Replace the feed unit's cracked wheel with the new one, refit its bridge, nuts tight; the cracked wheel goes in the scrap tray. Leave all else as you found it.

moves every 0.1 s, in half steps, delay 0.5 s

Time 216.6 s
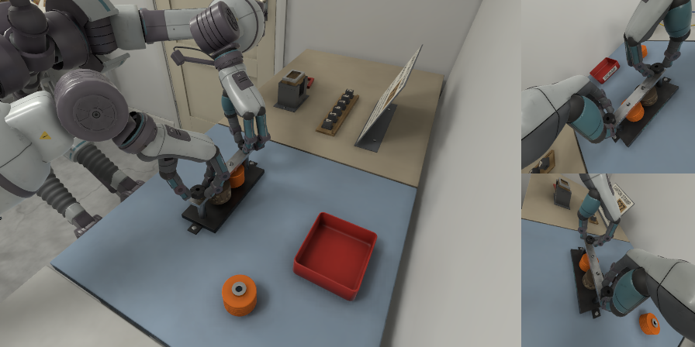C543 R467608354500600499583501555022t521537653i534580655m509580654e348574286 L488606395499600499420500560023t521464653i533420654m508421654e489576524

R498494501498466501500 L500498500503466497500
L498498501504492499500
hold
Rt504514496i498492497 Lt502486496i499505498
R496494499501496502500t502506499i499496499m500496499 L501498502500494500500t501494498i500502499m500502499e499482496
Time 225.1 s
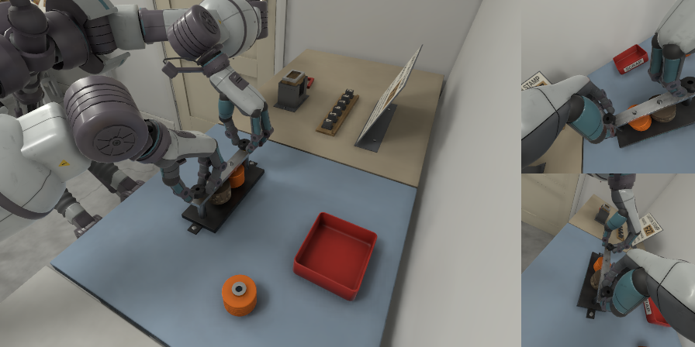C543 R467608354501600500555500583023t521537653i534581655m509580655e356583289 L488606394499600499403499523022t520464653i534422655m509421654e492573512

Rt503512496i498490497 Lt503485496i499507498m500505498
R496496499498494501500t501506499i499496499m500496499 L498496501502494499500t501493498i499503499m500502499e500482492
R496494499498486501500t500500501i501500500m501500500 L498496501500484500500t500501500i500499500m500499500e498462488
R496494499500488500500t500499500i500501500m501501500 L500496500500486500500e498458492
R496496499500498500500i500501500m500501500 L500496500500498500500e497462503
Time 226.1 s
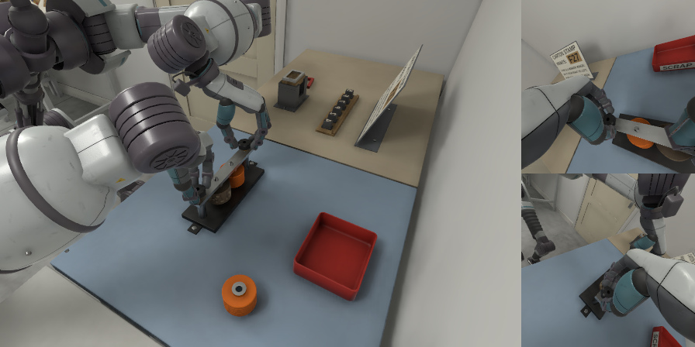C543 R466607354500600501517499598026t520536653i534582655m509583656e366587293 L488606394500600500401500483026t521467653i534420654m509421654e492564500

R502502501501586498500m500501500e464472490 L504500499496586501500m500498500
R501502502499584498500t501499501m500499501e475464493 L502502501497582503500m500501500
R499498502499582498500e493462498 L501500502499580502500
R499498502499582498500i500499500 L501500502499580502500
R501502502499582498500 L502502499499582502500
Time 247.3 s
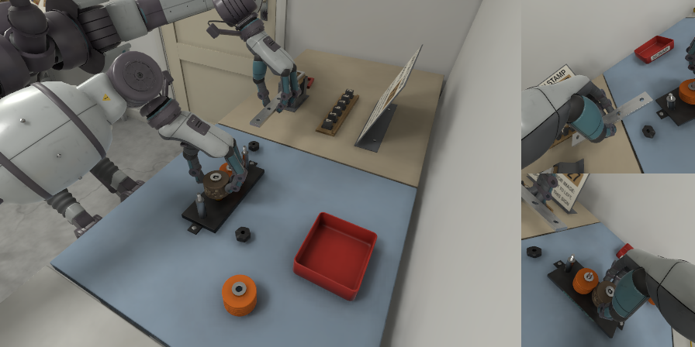C543 R474609368500600500597500474049t522523653i534593655m509593655e369579293 L507599428502600499413503549022t522463653i533420654m509421654e474557558

R576494447500478500500e512506505
R586504440500474500500e517512507
R586504440499474498500e522510512
R586504440501474498500e527510515
R586504440501474498500e535510519
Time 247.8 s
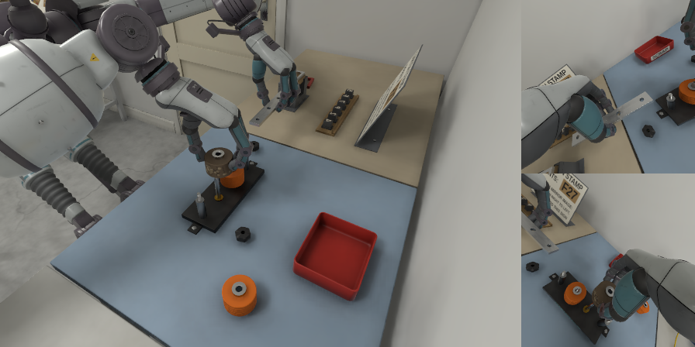C543 R481595363500600500598500481049t522523653i534593655m509592655e371572295 L507599428502600498413503549022t522463653i533420654m509421654e474557558

R586506440499474498500e541512523
R587506442499474496500e546506528
R587508442499474496500
R586510440499474498500
R576524447499478498500
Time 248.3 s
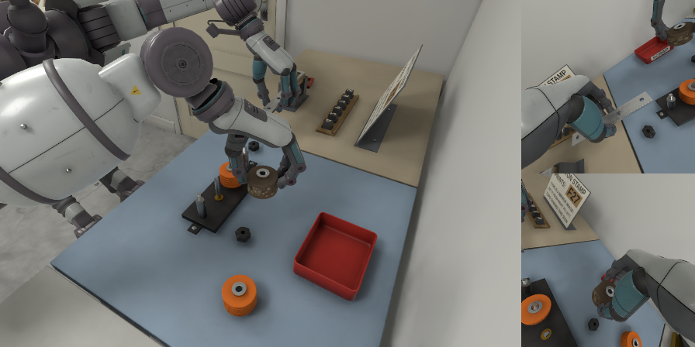C543 R506597346499600500600501508049t522523653i534593655m509592655e379574299 L507599428502600499413503549022t522463653i533420654m509421654e474557557

R560542458499482498500
R538548474498490499500
R515540489497496497500
R501524498e494510495
R498510501e496500495
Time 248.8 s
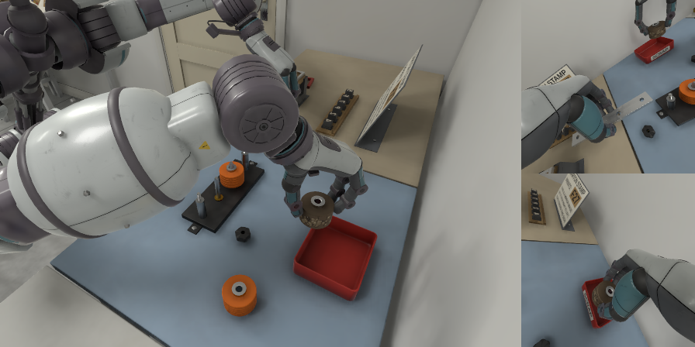C543 R528601331499600501595501531049t522523653i534593655m509592655e395576309 L507599428502600499413503549022t522463653i533420654m509421654e474557557

hold
hold
R502516499
R502534499
R499548498
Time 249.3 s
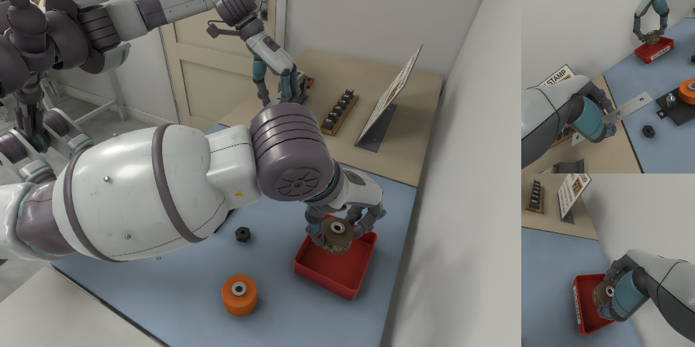C543 R531608328500600500594500534049t522523653i534593655m509592655e398579312 L507599428502600498413503549022t522463653i533420654m509421654e474557557

R499548498
R500540500
R501526502
hold
R498504501t501518497i499490498m499491497
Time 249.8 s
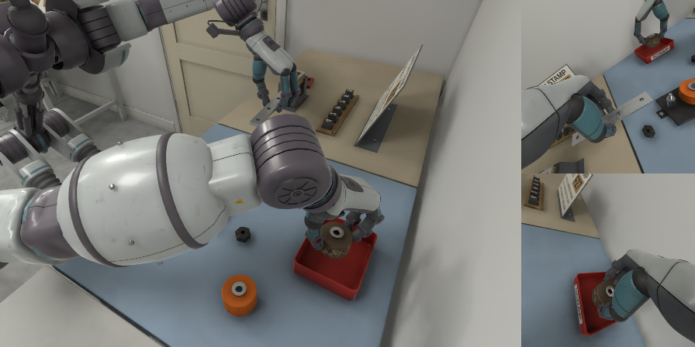C543 R531615328500600500594500534049t522523653i534593655m509592655e398583312 L507599428502600498413503549022t522463653i533420654m509421654e474557558

Rt500506499i499497499m500497499
Rt500499500i500501500m500501500
hold
Ri500501500m500501500
Rt500500499i500501500m500501500
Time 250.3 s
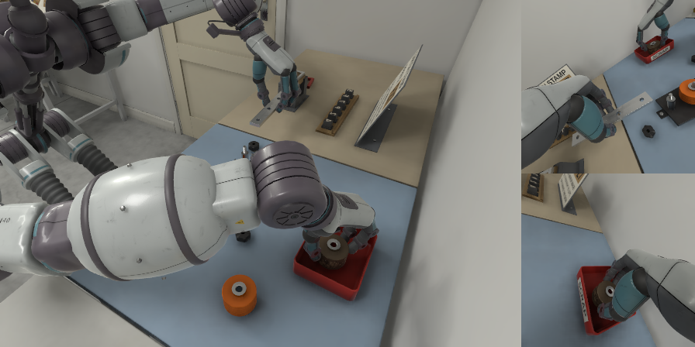C543 R531621328500600499594500534050t522522653i534593655m509592655e397586312 L507599428502600498413503549022t522463653i533420654m509421654e474557558

Rt500498500i500503500m500503500
Rt500494500i500507500m500507500
Rt500494501
Rt500497500i499503500 Lt501475491i498514495m500512495
Rm500501500
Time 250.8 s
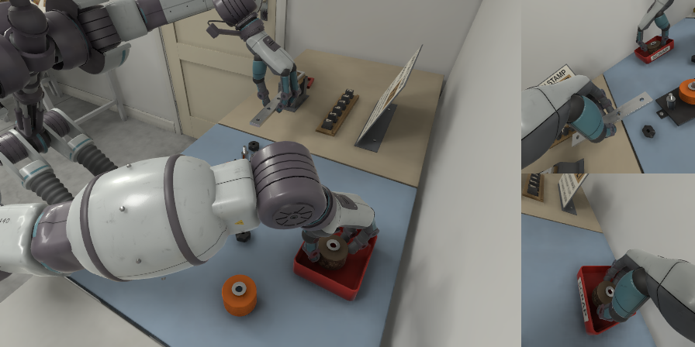C543 R531621328500600500594500534054t522520653i534595655m509595655e397586312 L507599428502600498413503549022t522463653i533420654m509421654e474557558

hold
Lt503472491i498514496m499513495
Lt503470489i498515495m499514494
hold
Lt503470490
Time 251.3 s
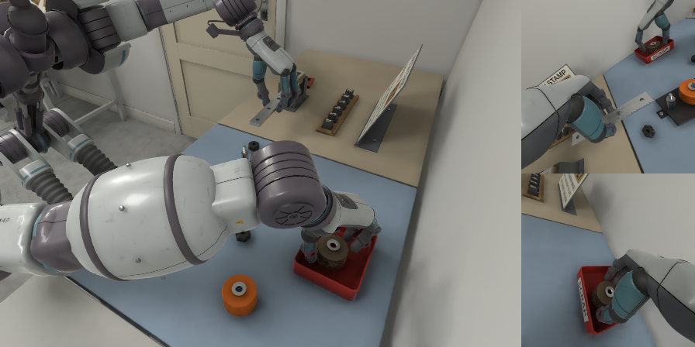C543 R531621328500600500594500534066t522515653i534601655m509601655e397586312 L507599428502600498413503549022t521463653i533421654m509420654e474557558

hold
R500496500t500499500
R500482500
R500462500t500498500i500501499m500501499e502474499 Lt504472490i498514495
R493438496500504500500t500498500i500502500m500502500
R478426490500508500500m500502500
R447446477501520502500m500501500
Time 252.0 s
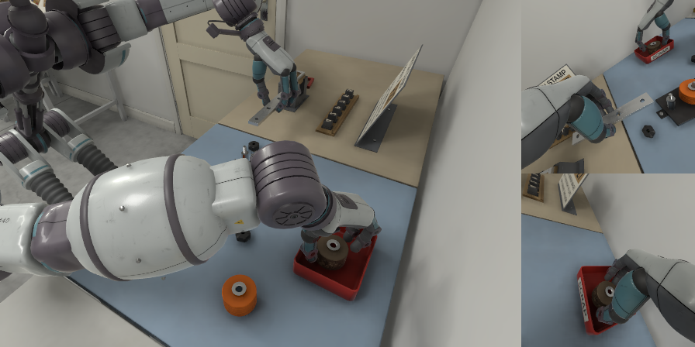C543 R531621328500600500594500534065t522515653i533601655m509601655e397586312 L507599428502600498413503549022t521463653i533421654m509420654e474557558

R419476460501532502500
R401494451502536499500e393498430
R399500451502536499500
R400500453501538502500
R403502457501538502500
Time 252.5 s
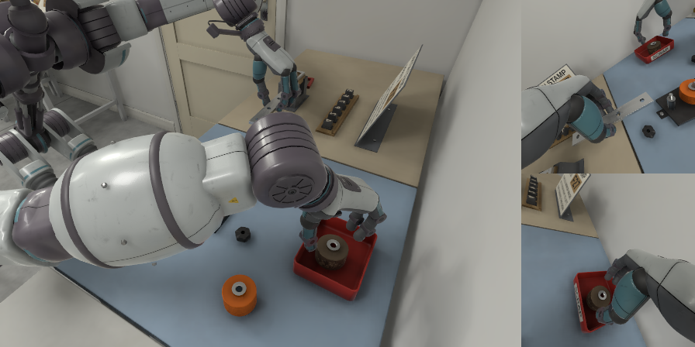C543 R528608327500600500595500530069t522513653i533603655m509603655e393579307 L507599428502600498413503549022t521463653i533421654m509421654e474557558

R407504457501536502500
R416508459501532502500e418498473
R441518472501522502500e442498482
R468526485501512502500
R490522495
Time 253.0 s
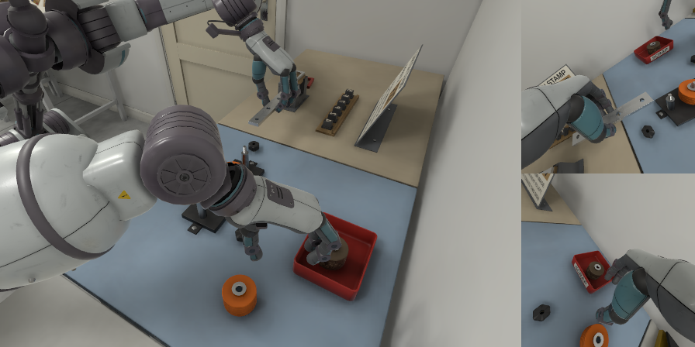C543 R502606314501600500600499495069t522513653i533603655m509603655e365579292 L507599428502600498413503549022t521463653i533421654m509421654e474557558

hold
R501500502501500502500
hold
hold
R507502504
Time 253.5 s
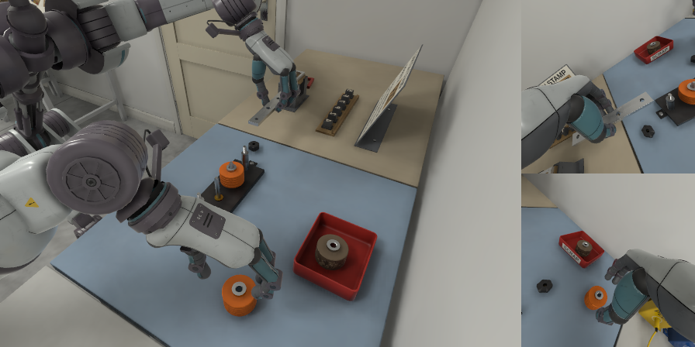C543 R486610307501600500597499474069t522513653i533603655m509603655e351580287 L507599428502600498413503549022t521463653i533421654m509421654e474557558

R513508509
R513522509
R508534506
R502538501
R500536500t500502500i500499500m500498500
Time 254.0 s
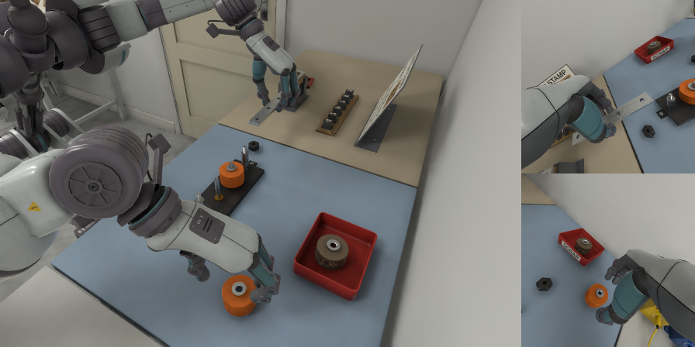C543 R486610307500600500596500474069t522513653i533603655m509603655e352580288 L507599428502600498413503549022t521463653i533421654m509421654e474557557

R500532500t500503500m500499500
R500522500t500510499i500496499m500496499
R500512500t500501500i500498500m500498500
Rt500506500i500497500m500496500
Rt499496500i501500500m500500501
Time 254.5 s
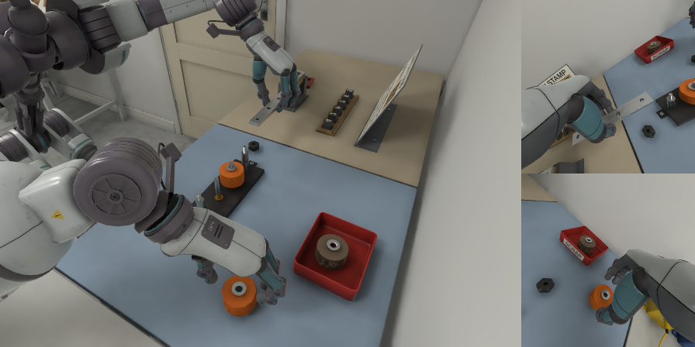C543 R488618308500600500597500474069t522513653i533603655m509603655e353584288 L507599428502600498413503549022t521463653i533421654m509421654e474557557

Rt499500500i500499500m500499500
Rt500503500i500496500m500496500
Ri500492500m500495500
Rt500504500i500495500m500495500
Rt500504500i500499500m500499500
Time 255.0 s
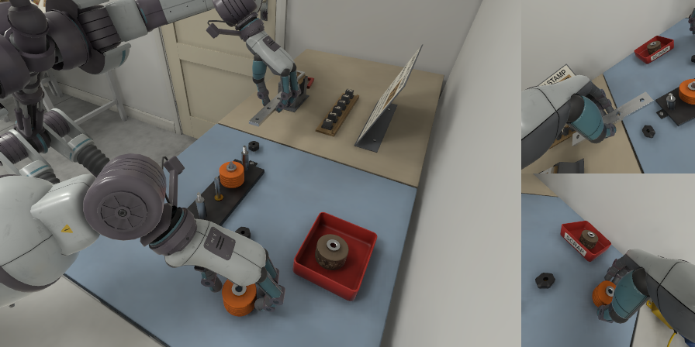C543 R488622308500600500597500474060t521518653i534599655m509599655e353586288 L507599428502600498413503549022t521463653i533421654m509421654e474557558

Ri500498500m500498500
Rt501513498i499494499m500494498
Rt501521496i499489498m500489497
Rt501522496i499488498
Rt501523495i499487498m499488497
hold
Rt502523495
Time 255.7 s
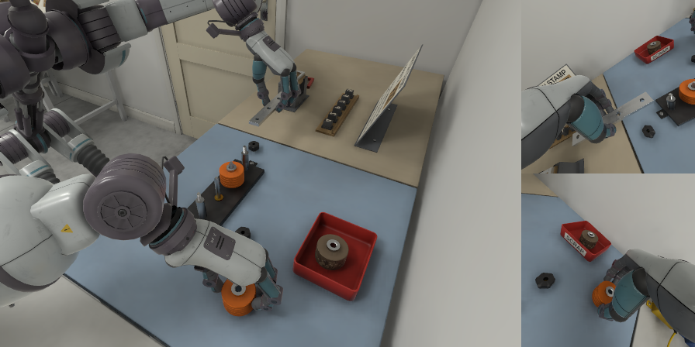C543 R488622308500600500597500474052t522522653i534595655m509595655e353586288 L507599428502600498413503549022t521463653i533421654m509421654e474557558

Rm500488497
R500496500
R500484500e498490499
R500468500e502480499
R498442501e506474500
R499420504e511466501
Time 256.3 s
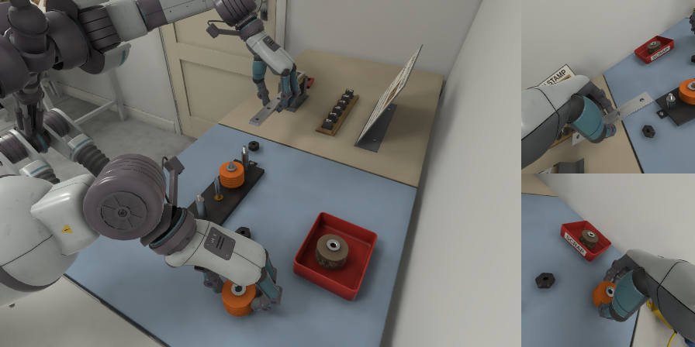C543 R488622308500600500597500474049t521524653i534593655m509593654e353586288 L507599428502600498413503549022t521463653i533421654m509421654e474557558

R496408516e511460501
R492410534
R485438565
R478470592
R475492604
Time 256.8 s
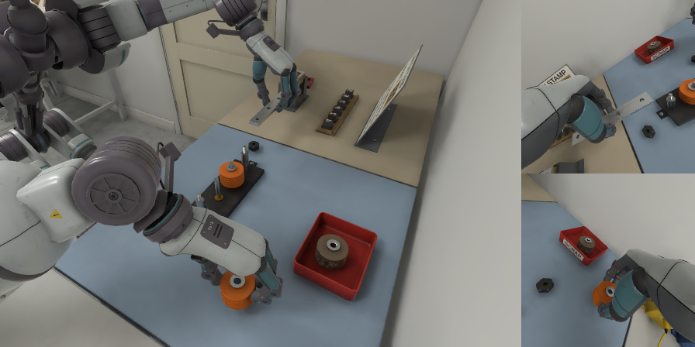C543 R488608309500600500596500474049t521524653i534593655m509593654e354580288 L507599428502600499413503549022t521463653i533421654m509421654e474557557

R473498604e516490505
R474502606e521492506
R474500606e528490510
R476500606
R477498603 Lt504471490i499515495
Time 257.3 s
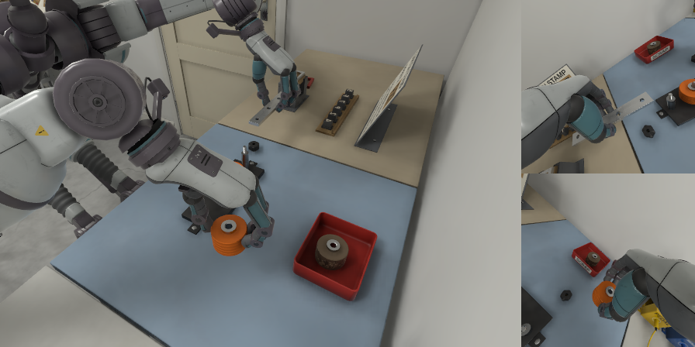C543 R484597327500600500596500474049t521524653i534593655m509593654e357575289 L507599428502600499413503549022t521463653i533421654m509421654e474557558

R478506592
R481508575
R487516548501500502500
R493522525e509502503
R499516509 Lt504472491i498514496m498514495
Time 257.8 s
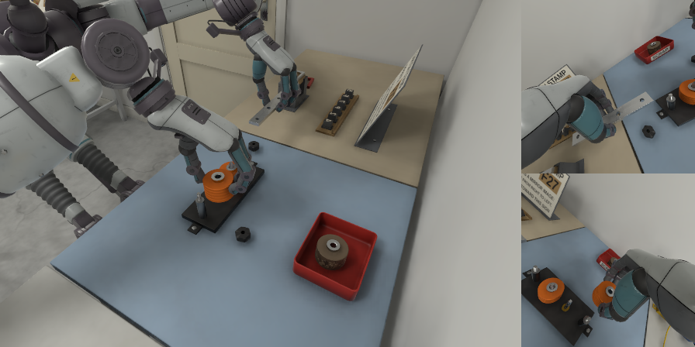C543 R477597358501600500596499474049t521524653i534593655m509593654e365573292 L507599428502600499413503549022t521463653i534421654m509421654e474557557

hold
R500498500
hold
R500500500 Lt503474491i498513495m500512495
R499508498 Lt503475492i498513496
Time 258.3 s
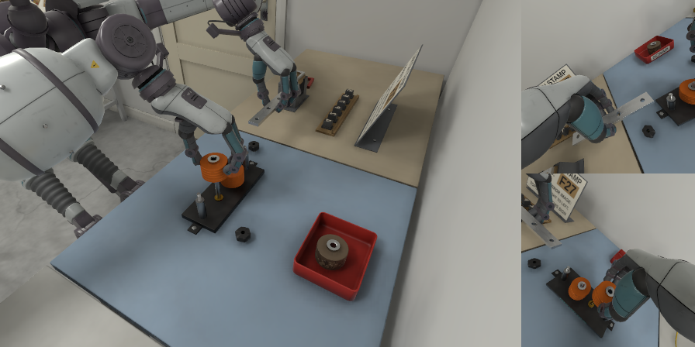C543 R474601368500600500596500474049t522524653i534593655m509593654e370574294 L507599428502600499413503549022t522463653i534421654m509421654e474557557

R499514498 Lm500511496
R500518500
R500516500
R500510500
R500504500
Lt503476492i498512496
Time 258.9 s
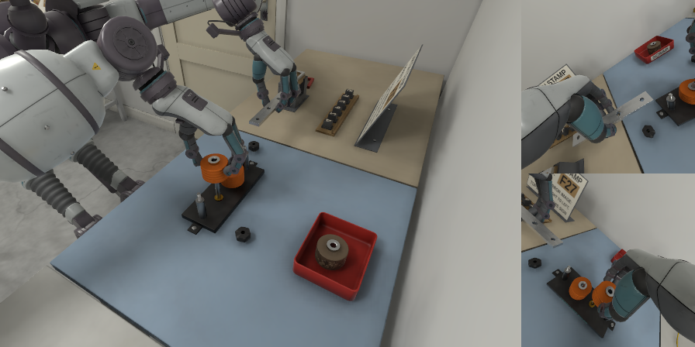C543 R474603368500600500596500474049t522524653i534593655m509593654e370575294 L507599428502600498413503549022t522463653i534421654m509421654e474557558

hold
R500502500
R500516500 Li498513496
R500534500
R500548500 Lt503475492m499512495
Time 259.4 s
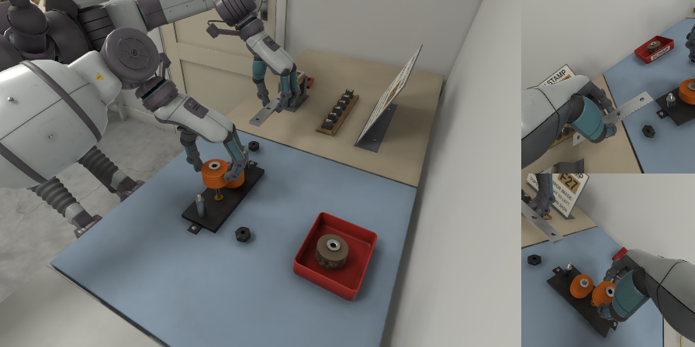C543 R474605368500600500596500474049t522524653i534593655m509593654e370576294 L507599428502600498413503549022t522463653i534421654m509421655e474557558

R500552500e493522498
R500542500
R500526500
R500514500
hold
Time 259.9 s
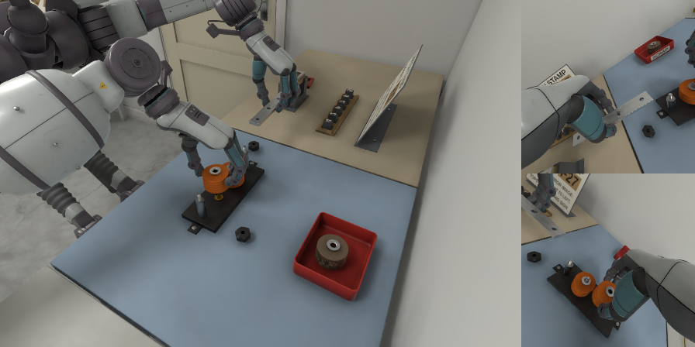C543 R474611368500600500596500474049t522524653i534593655m509593654e369580294 L507599428502600498413503549022t522463653i534421654m509421655e474557558

hold
R500504500t501518497i499491498m500492498
Rt500506499i500497499m500497499
Rt500499500i500501500m500501500
hold
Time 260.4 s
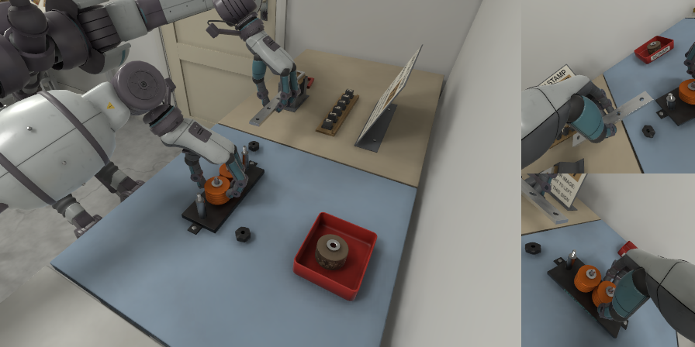C543 R474618368500600500596500474050t522523653i534594654m509594654e368582293 L507599428502600498413503549022t522463653i534421654m509421655e474557558

Ri500501500m500501500
Rt500499500i500501500m500501500
Rt500498500i500503500m500503500
Rt500494500i500506500m500506500
Rm500505500
Ri499503500m500502500
Rt500499500
R500498500 L500500500501500502500
R500496500 L500500500501500504500
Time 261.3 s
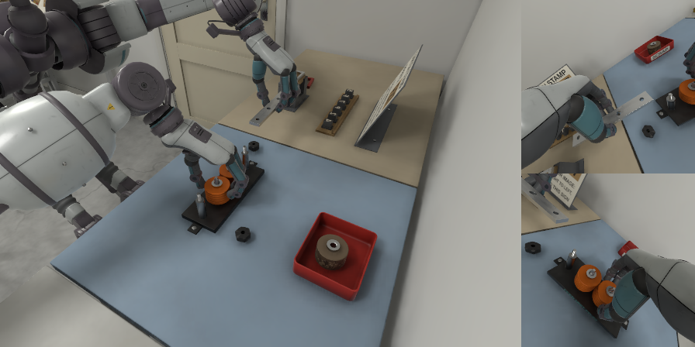C543 R474618368500600500596500474058t521519653i534598654m509598654e368583293 L507599428502600498413503549022t522463653i534421654m509421655e474557558

R500488500
R500480500 Lt502475492
R500468500 L500498500
R500456500
R498446499500498500500e502468499
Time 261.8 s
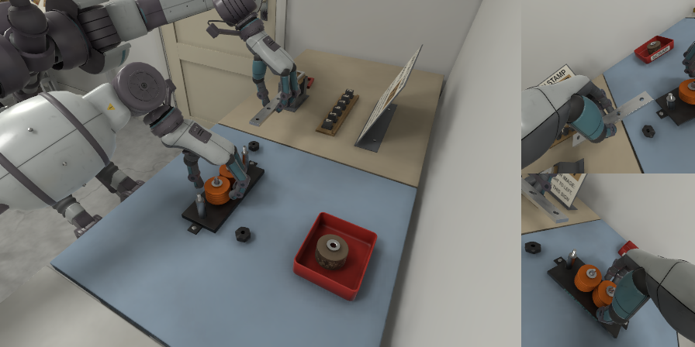C543 R474618368500600500596500474064t521516653i533601654m509600654e368583293 L507599428501600499413501549022t522463653i534421654m509421655e474557557

R496442495500496500500t500502500i500498500m500499500e494464495 L499500498
R487446479500488500500t500505500i500495500m500495500 L491500486
R478456463500478500500t500505500i500492500 L482500468
R469474447500470500500t500505500i500495500m500495500 L468500445
R465490440502466499500t500504500i500495500m500495500 L461502428500502500500e530482434
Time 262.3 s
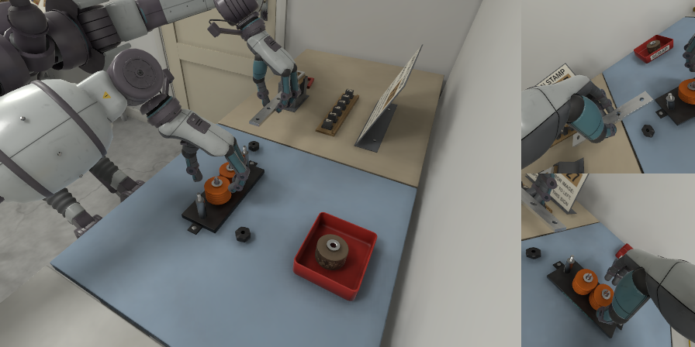C543 R474610368500600500597500474064t521516653i533601654m509600654e369578294 L507599428501600499413501549022t522463653i534421654m509421655e474557557

R464496438502464499500t500503500i500496500 L456504419e532476425
R464496438502464499500t500503500m500497500 L454502418e531476417
R464496438500464500500t500501500i500499500m500499500 L452504419e530482413
R464496438500464500500t500509499i500496499m500496499 L454502418e527484410
R467496439502464499500t500502500i501500500m500499500 L454504418500502500500e522484409
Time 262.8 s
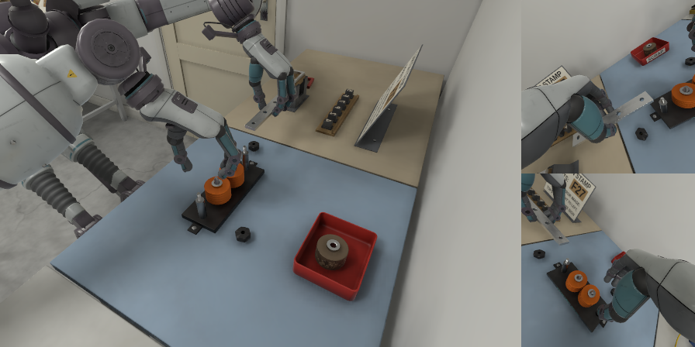C543 R469599359500600499600500492052t522521653i533594654m509594654e355575288 L503599420500600499413501549022t522463653i534421654m509421655e479555548

R467498441502466499500t500505500i500498500m500498500 L454504418e518484409
R471498448500470500500t500497501i500502501m500501501 L456504419e515490407
R474498458501474502500 L458504423e512492409
R482496470501482502500 L464506436e507490427
R487498479500488500500 L473510452498502499500
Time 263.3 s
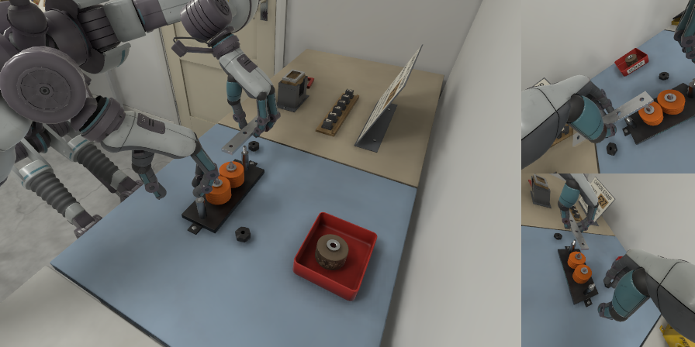C543 R459598341500600500596500529040t522528653i533588654m509589654e337578284 L489600395500600499413501550022t522463653i534421654m509421655e487550524

R495500489498494501500 L483518472
L491520486
R501500502 L497514497
R498500501500500500500
R498500501
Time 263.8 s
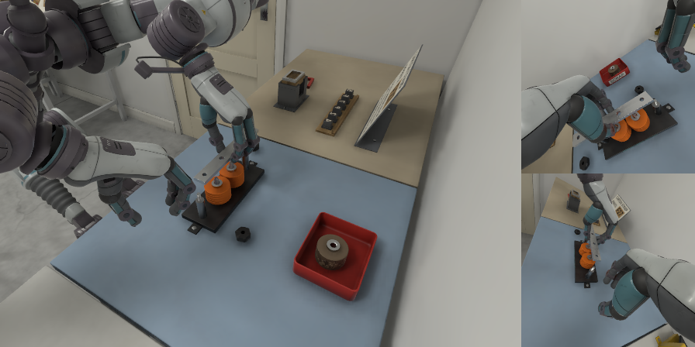C543 R453597331500600501588499548043t522526654i534590655m509590655e329579284 L479602378500600499414501550022t522463653i534421654m509421655e490548502

hold
L500500500
L500504500
L500508500502498499500
L500510500
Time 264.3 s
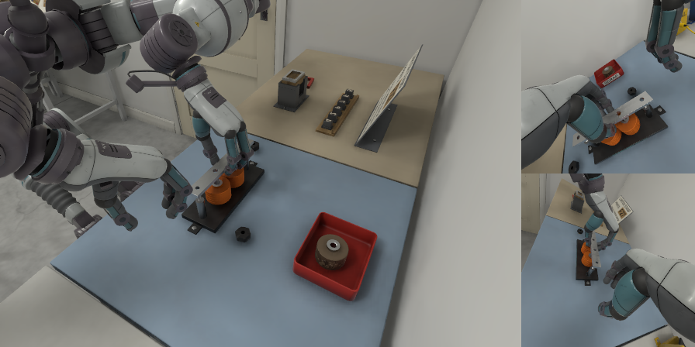C543 R452597330500600500587500550044t522526654i534590655m509590655e329579284 L478605375501600498414502551022t522463653i534421654m509421655e490549500

L499508498
L500506500
L500504500
L500502500
hold
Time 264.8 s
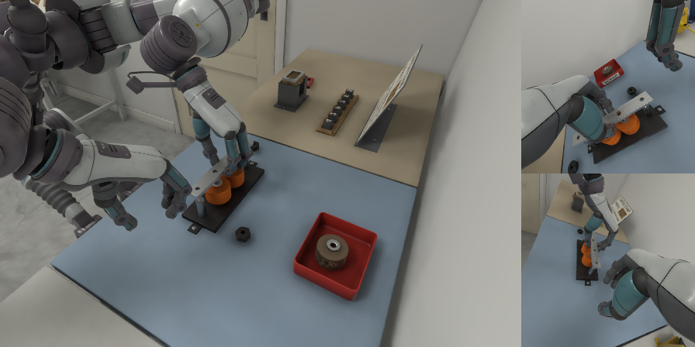C543 R452597330500600500587500550044t522526654i534590655m509590655e329579284 L478606375501600499414501550022t522463653i534421654m509421655e490550500

hold
L498504501
L500510500
L500514500
L500512500
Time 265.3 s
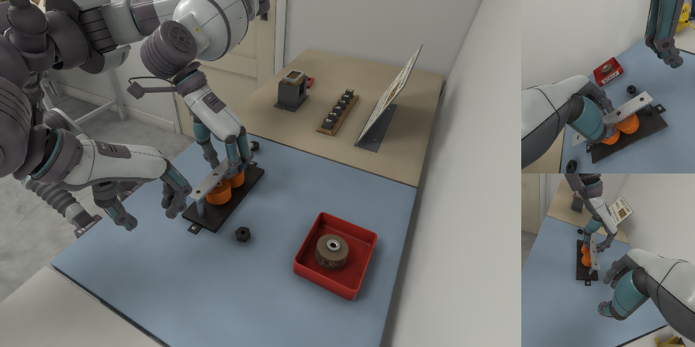C543 R452597330500600500587500550044t522526654i534590655m509590655e329579284 L478608375501600499414501550022t522463653i534421654m509421655e490551499

L500512500t501475492e500500500
L500510500
L500506500
hold
hold
Lt501487497i499507498m500506498
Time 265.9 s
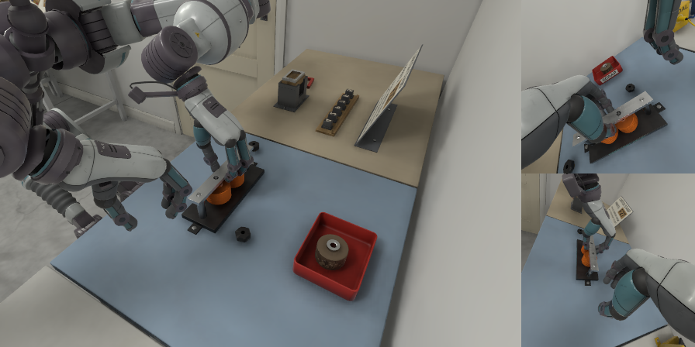C543 R452597330500600500587500550044t522526654i534590655m509590655e329579284 L477611375501600499414501550022t522463653i534421654m509421655e491552499

Lt500499500i500501500m500501500
Lt500501500i500499500m500499500
Li500499500
Li500499500m500499500
Lt500500499i500498500m500498500
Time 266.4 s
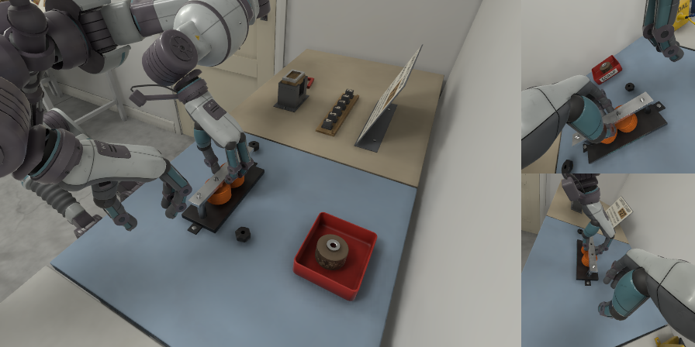C543 R452597330500600500587500550044t522526654i534590655m509590655e329579284 L478612375501600499414502550022t521464653i534421654m509421654e491552499

Lt500504499i500494500m500494500
Lt500507500i500491500m500491500
L500502500t500506500i500491500m500491500
Lt500502500
R504500501 L500500500501500502500i500501500m500498500
